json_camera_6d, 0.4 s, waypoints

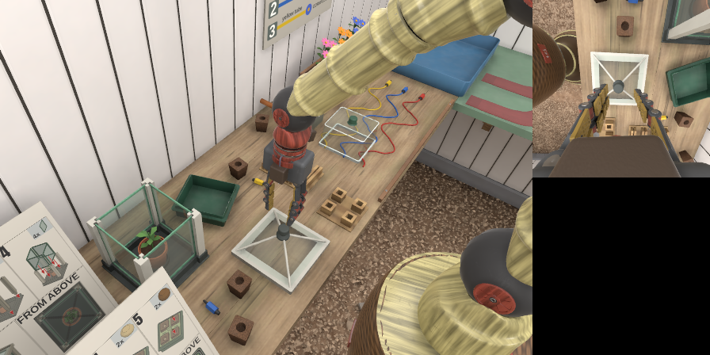R 35 69 912, -6 69 72, -85 -41 32, 50. Camera 879, 5 -69 -72
{"arm": {"position": [0.035, 0.069, 0.912], "rotation": [-0.520, 0.596, -0.612, -0.852, -0.412, 0.323], "gripper": 0.050}}

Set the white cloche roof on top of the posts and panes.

{"arm": {"position": [0.046, 0.089, 0.940], "rotation": [-0.598, 0.562, -0.571, -0.800, -0.460, 0.386], "gripper": 0.050}}
